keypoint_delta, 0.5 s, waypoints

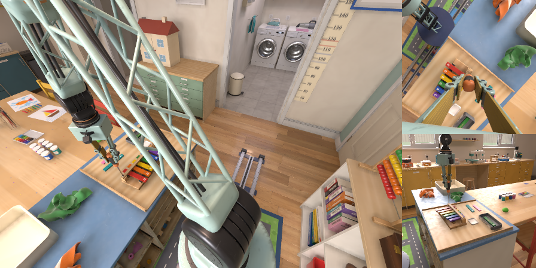R -448 642 497, 0 100 0, -100 0 -7, 32. Camera 1648, 0 69 72, 100 0 0

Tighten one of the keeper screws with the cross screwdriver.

R497502501464500483537500517
